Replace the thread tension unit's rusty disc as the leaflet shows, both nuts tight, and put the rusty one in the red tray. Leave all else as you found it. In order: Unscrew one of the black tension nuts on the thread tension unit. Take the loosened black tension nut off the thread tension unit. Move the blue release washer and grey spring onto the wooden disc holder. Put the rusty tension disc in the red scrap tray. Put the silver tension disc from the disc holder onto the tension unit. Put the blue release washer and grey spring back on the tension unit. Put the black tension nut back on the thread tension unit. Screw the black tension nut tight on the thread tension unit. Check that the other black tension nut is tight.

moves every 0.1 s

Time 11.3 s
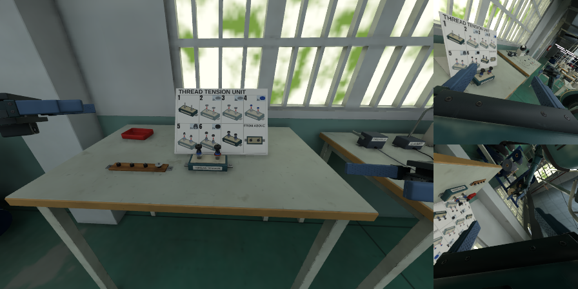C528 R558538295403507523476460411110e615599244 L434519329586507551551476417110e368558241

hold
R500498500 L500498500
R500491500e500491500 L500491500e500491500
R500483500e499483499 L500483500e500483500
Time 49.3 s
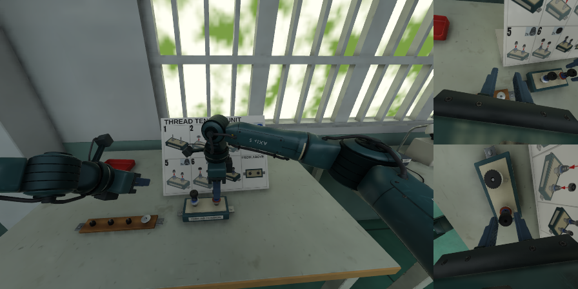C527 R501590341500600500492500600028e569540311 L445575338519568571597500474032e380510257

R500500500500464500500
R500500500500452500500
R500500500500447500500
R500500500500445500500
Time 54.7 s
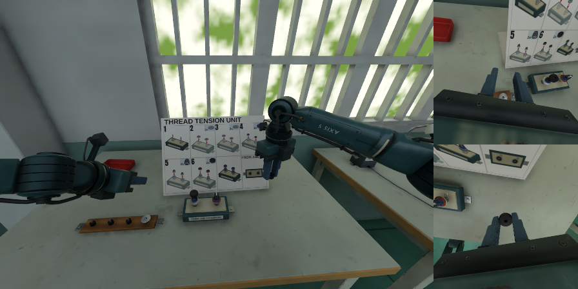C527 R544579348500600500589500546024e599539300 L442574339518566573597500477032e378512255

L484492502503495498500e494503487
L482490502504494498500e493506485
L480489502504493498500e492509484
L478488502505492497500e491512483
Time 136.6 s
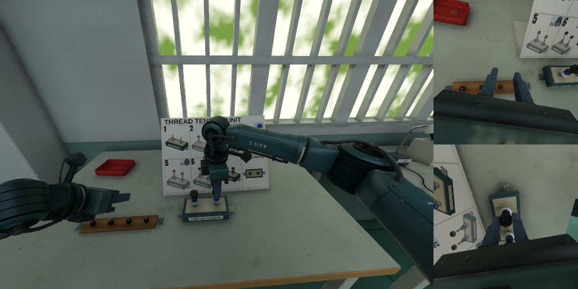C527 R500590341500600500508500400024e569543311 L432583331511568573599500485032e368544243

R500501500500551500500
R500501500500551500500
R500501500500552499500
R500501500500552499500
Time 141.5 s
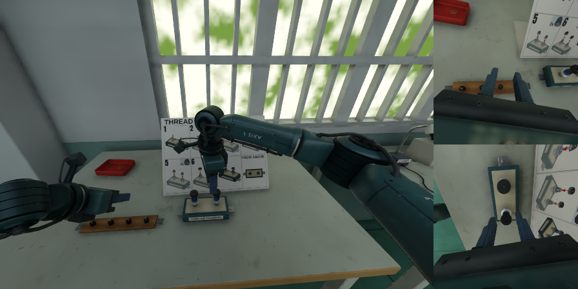C527 R496583340500600500472500596038e565539312 L432583331511568573599500485032e368544243

R494499499500483500500
R492499499500483500500
R491500499500483500500
R491500500500483500500
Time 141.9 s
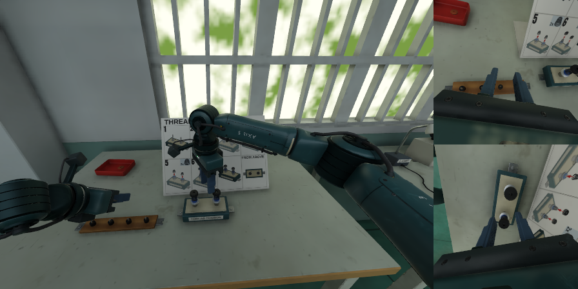C527 R493583340500600500448500586038e562539312 L432583331511568573599500485032e368544243

R491500500500483500500
R491500499500483500500
R491501499500483500500
R491501499500483500500
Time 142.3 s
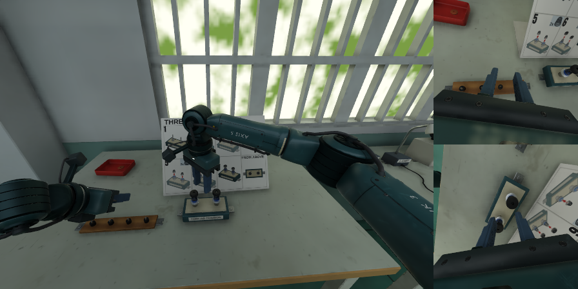C527 R489583340500600500428500569038e558539312 L432583331511568573599500485032e368544243

R492501499500483500500
R493501499500483500500
R495501500500483500500
R495502500500486500500
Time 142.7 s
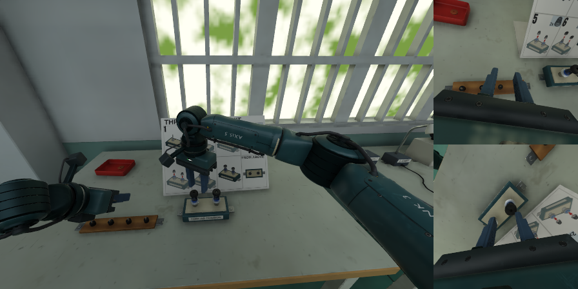C527 R486583339500600500412500548038e555539312 L432583331511568573599500485032e368544243

R492504499500490500500
R492507499500494500500
R494512500
R496514500
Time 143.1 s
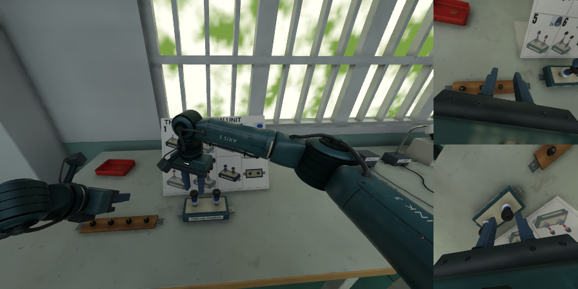C527 R483587339500600500408500538038e552540312 L432583331511568573599500485032e368544243

R498513499
R500508500
R500503500
R500501500
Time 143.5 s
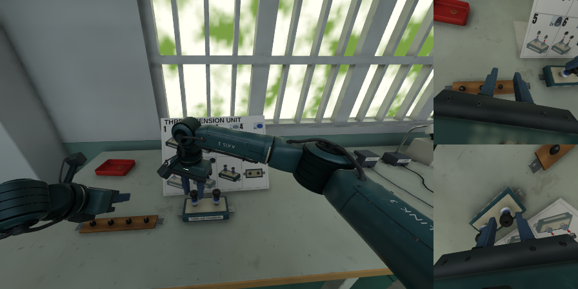C527 R482590339500600500408500538038e552542312 L432583331511568573599500485032e368544243

hold
hold
R500500500500500500471
hold
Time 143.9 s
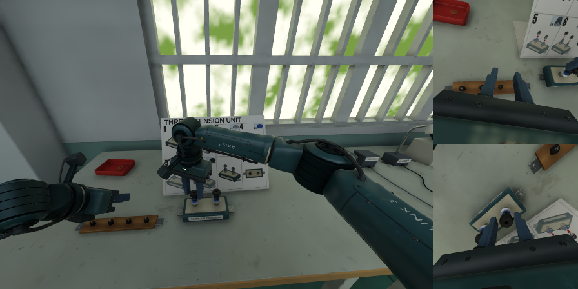C527 R482591339500600500408500538029e552543312 L432583331511568573599500485032e368544243

hold
hold
hold
hold
R501499500500504500500
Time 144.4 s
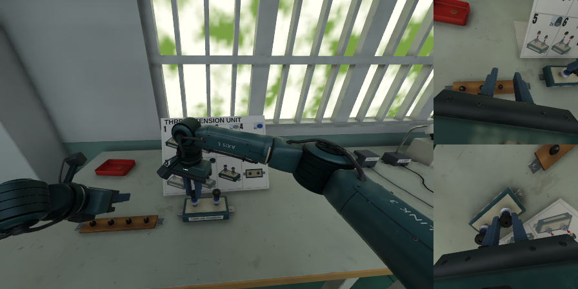C527 R482591339500600500408500538023e552543312 L432583331511568573599500485032e368544243

R501499500500511500500
R501499500500517500500
R501499500500519500500
R501499500500516500500
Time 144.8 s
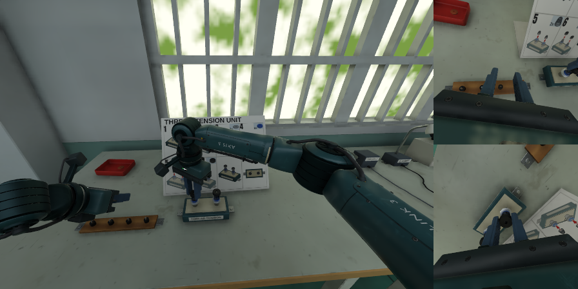C527 R482591339500600500418500557023e552542311 L432583331511568573599500485032e368544243

R500500500500495500500
hold
hold
hold
hold
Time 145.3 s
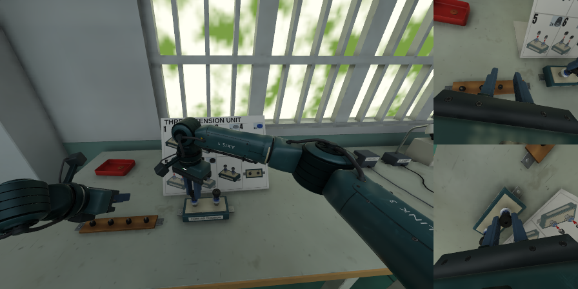C527 R482591339500600500415500553023e552542311 L432583331511568573599500485032e368544243

R500500499500500500517
hold
hold
hold
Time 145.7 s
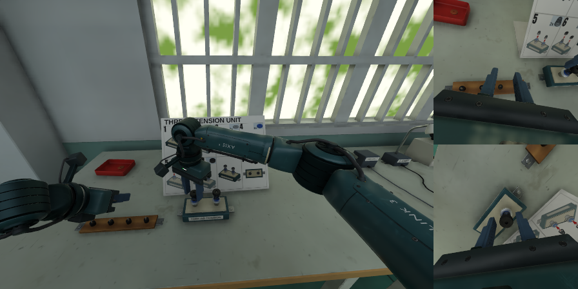C527 R482591339500600500415500553040e552542312 L432583331511568573599500485032e368544243

R500498501
R500490501
R500481500
R501470498
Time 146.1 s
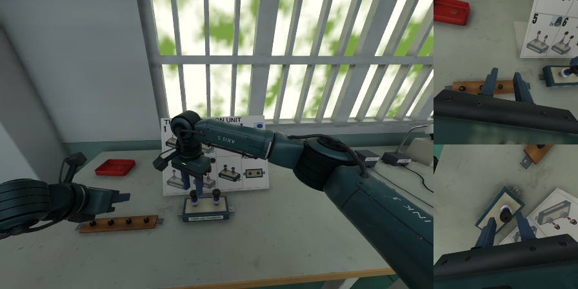C527 R482585339500600500415500553040e552540311 L432583331511568573599500485032e368544243

R503465495501500501500
R507468490503500502500
R510476486506500504500
R511485487510500507500
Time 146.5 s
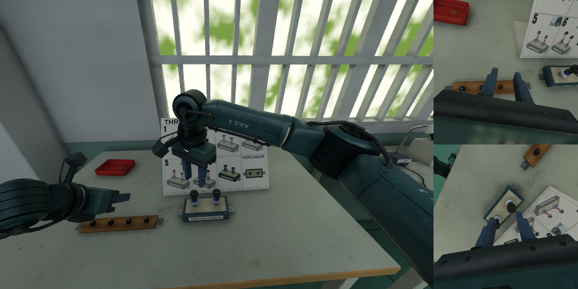C527 R486572334495600508416492553040e557534311 L432583331511568573599500485032e368544243

R510491487513500509500
R511495485513500510500
R513496482513500510500
R514496480513500510500
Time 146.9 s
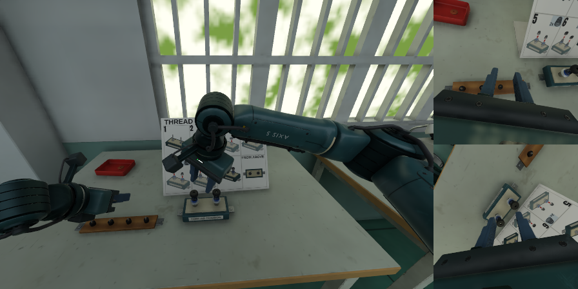C527 R491570327480594528419468549040e573534310 L432583331511568573599500485032e368544243

R515495479513500509500
R515495480513500509500
R514495480513500509500
R514495481512500509500
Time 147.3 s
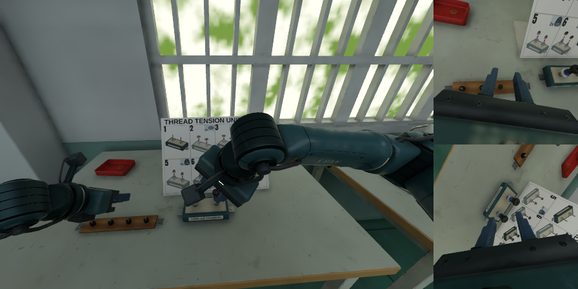C527 R498567318467583546425448540040e587535306 L432583331511568573599500485032e368544243

R513496483511500508500
R510497487508500506500
R505498491505500504500
R502499496
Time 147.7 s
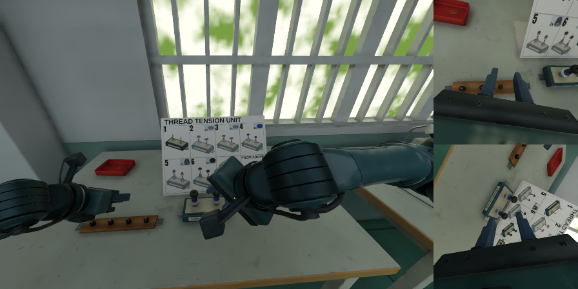C527 R501566313460574554430437534040e595537303 L432583331511568573599500485032e368544243

hold
hold
hold
hold
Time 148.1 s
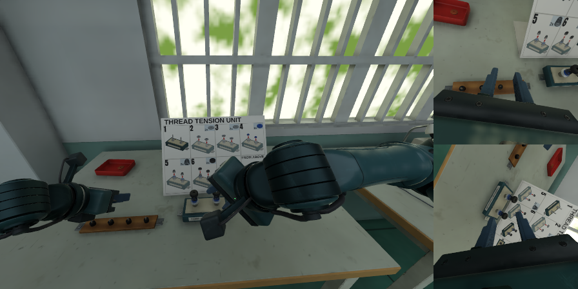C527 R502566313460574554430437534040e595537303 L432583331511568573599500485032e368544243

hold
hold
hold
hold
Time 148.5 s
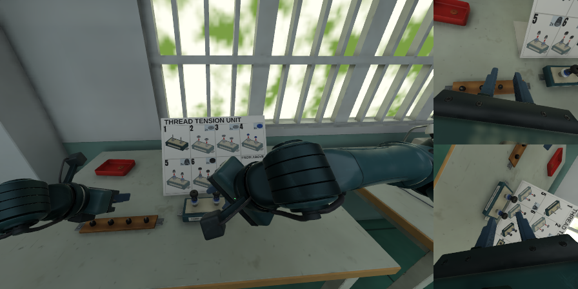C527 R502566313460574554430437534040e595537303 L432583331511568573599500485032e368544243

done
